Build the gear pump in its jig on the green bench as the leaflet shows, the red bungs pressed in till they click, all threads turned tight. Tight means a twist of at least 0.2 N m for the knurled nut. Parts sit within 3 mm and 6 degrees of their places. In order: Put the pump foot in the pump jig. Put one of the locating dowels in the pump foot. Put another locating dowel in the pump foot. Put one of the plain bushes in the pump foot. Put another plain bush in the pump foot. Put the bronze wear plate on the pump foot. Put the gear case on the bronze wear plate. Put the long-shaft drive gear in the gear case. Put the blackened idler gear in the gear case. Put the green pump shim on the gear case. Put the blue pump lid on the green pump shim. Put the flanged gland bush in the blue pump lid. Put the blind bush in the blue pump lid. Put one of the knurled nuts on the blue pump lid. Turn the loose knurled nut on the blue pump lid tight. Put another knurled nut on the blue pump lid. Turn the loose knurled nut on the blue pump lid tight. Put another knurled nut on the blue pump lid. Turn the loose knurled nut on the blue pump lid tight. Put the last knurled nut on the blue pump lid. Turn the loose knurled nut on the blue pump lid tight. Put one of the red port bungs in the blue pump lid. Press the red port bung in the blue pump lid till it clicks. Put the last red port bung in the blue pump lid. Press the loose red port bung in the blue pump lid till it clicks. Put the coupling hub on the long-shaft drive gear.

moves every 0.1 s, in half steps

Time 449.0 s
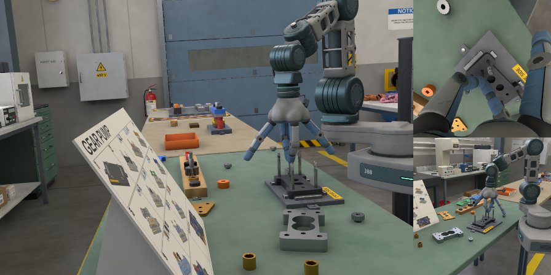C509 R551556522499600500509500400000t500495656i614500646m500508658r385500646e597454564

R503524502i503500498r498500498
Rr498500498
Ri502500498r498500498
Ri502500498
hold
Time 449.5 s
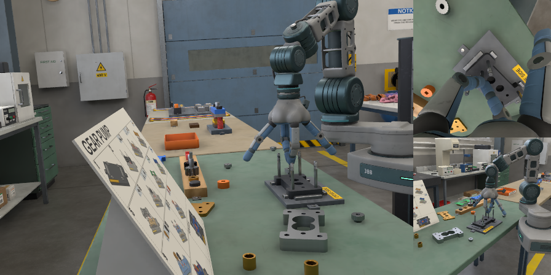C509 R551557522499600500509500400000t500495655i617500644m500508658r383500643e597454564

hold
R501510503
R501502503m500491495r499500500
R501500503t500498500i501500499m500496497r498500499
Rt500491501i503500497m500505499r496500497
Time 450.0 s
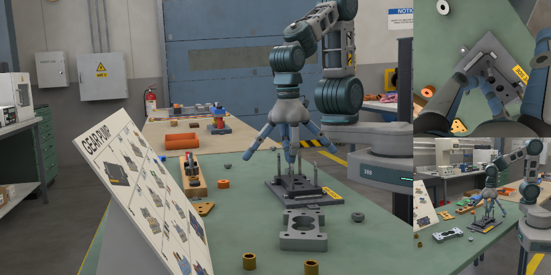C509 R551556522500600500509500400000t500494656i619500642m500508658r381500642e597454564

Rt500487501i505500496m500510499r495500495
Rt500488501m500513500
hold
Rm500504500
hold
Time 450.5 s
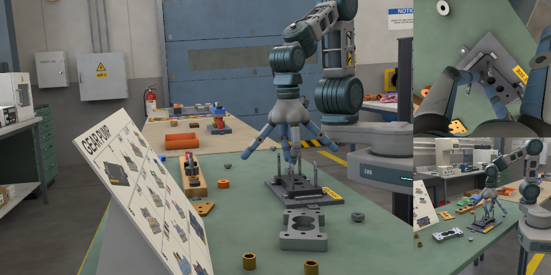C509 R551556522500600500509500400020t500480657i624500638m500520657r376500638e597454564

R500496500
R500476500
R496452502
R477436519500504500500
R454434538500506500500
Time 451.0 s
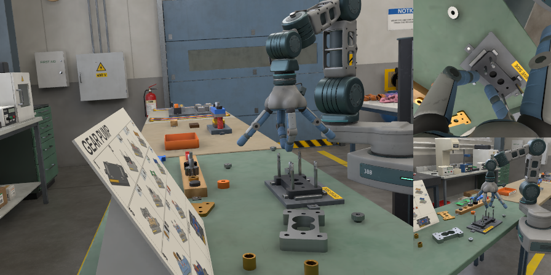C509 R550548524500600500508500400020t500480657i624500638m500520657r376500638e600454567

R434456557501510498500
R421484567503512499500
R415504573502512501500
R414512575501512503500
R415516573499514502500
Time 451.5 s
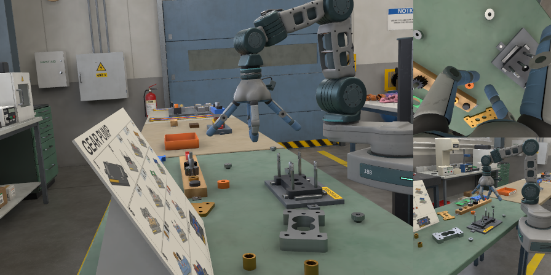C509 R528543543500600500498500400020t500480657i624500638m500520657r376500638e593455565

R415516573500514500500
R415516573502512501500
R415516573502512501500
R415518573501512503500
R415518573501512503500e431534520
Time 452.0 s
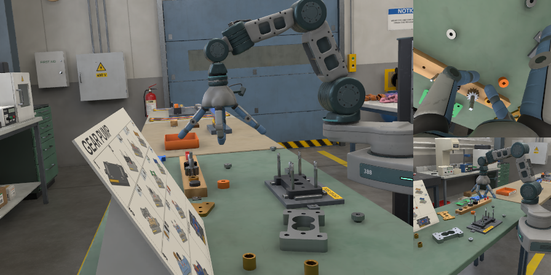C509 R505547562501600500487500401020t500480657i624500638m500520657r376500638e575459566

R415518573501512503500
R417518574502514501500
R416522572502514501500
R419524566501512503500
R439526552501508503500
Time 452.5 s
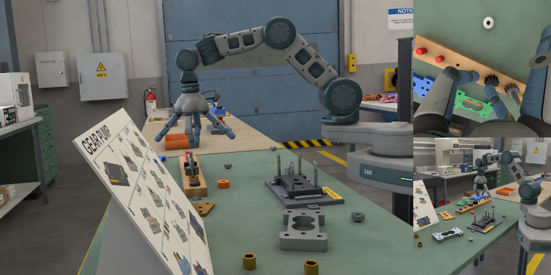C509 R484552580501600500476500403020t500480657i624500638m500520657r376500638e555471571

R462524533501506503500
R482516515
hold
R498500499502500501500
hold
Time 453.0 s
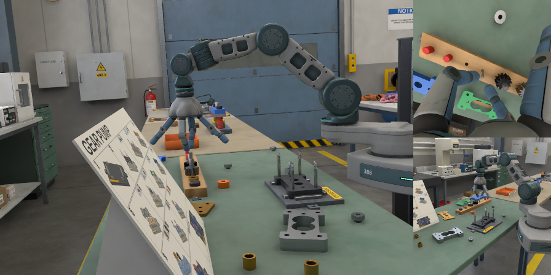C509 R481555583500600500474500403020t500480657i624500638m500520657r376500638e551476573

hold
R500516500
R498530499500498500500
R499536497
R499534497
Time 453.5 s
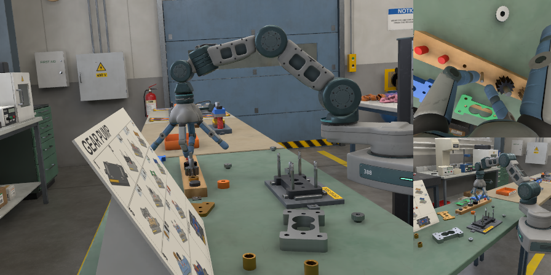C509 R481560583500600500475500403020t500480657i624500638m500520657r376500638e550477572

R500524500
R502512501
R500504500
R500500500
Rt500504500m500496500
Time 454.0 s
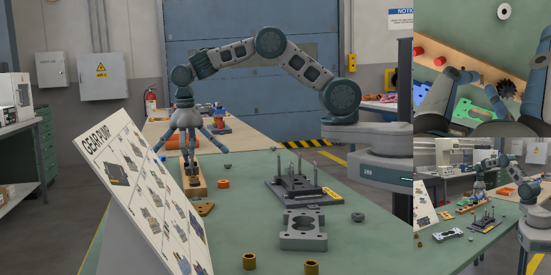C509 R481563583500600500475500403020t500480657i624500638m500520657r376500638e549478573

hold
Rt500504500m500496500
Rt500504500m500496500
Rt500504500m500496500
Rt500504500m500496500
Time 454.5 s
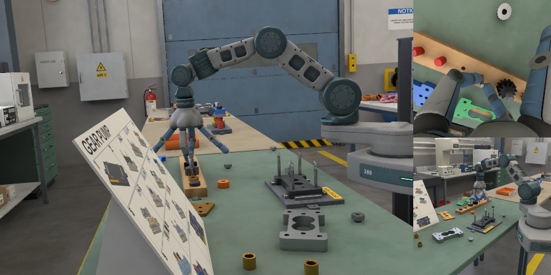C509 R481563583500600500475500403007t500487657i624500638m500514657r376500638e549478573

Rt500504500m500496500
Rt500505500m500495500
Rt500503498m500495497
Rt500507495i497500503m500487492r503500503
Rt500512492i493500506m500480487r506500506
